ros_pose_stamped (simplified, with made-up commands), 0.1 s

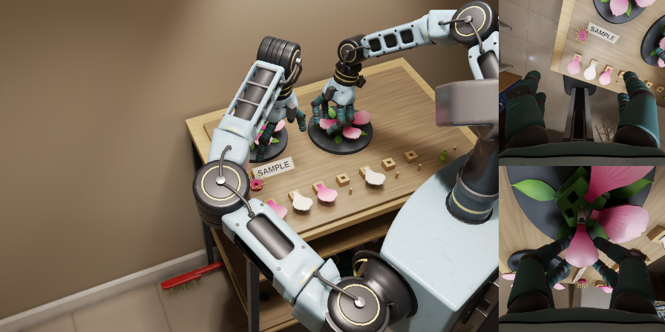R 541 -274 83, 1 29 -96, -100 5 0, 30, tips 19 -23 130, 19 23 131, -19 23 131, -19 -23 131. L 488 -20 255, 0 0 -100, 0 -100 0, 112, tips 19 66 131, 19 -66 131, -19 -66 131, -19 66 131. Base. Camera -89 569 1132, 48 -43 -76, -67 -74 -1
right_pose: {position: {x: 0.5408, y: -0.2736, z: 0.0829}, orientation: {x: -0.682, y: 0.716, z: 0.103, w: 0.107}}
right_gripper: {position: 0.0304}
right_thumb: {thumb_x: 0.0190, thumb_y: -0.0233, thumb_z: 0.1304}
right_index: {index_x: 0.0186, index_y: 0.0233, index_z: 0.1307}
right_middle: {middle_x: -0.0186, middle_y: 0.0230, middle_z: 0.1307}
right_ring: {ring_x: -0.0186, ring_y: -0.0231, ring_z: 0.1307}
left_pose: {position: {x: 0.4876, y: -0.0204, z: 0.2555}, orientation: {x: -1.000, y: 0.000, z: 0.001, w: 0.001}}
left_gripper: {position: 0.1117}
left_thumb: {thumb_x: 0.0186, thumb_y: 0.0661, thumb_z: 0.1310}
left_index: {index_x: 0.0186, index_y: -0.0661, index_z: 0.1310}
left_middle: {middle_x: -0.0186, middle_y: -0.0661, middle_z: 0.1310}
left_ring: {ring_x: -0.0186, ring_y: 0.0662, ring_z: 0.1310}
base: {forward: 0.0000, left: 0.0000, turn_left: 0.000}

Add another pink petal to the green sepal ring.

right_pose: {position: {x: 0.5412, y: -0.2737, z: 0.0779}, orientation: {x: -0.682, y: 0.716, z: 0.101, w: 0.107}}
right_gripper: {position: 0.0154}
right_thumb: {thumb_x: 0.0184, thumb_y: -0.0161, thumb_z: 0.1286}
right_index: {index_x: 0.0186, index_y: 0.0103, index_z: 0.1268}
right_middle: {middle_x: -0.0186, middle_y: 0.0131, middle_z: 0.1283}
right_ring: {ring_x: -0.0186, ring_y: -0.0117, ring_z: 0.1277}
left_pose: {position: {x: 0.4874, y: -0.0203, z: 0.2554}, orientation: {x: -1.000, y: 0.000, z: 0.001, w: 0.001}}
base: {forward: 0.0000, left: 0.0000, turn_left: 0.001}
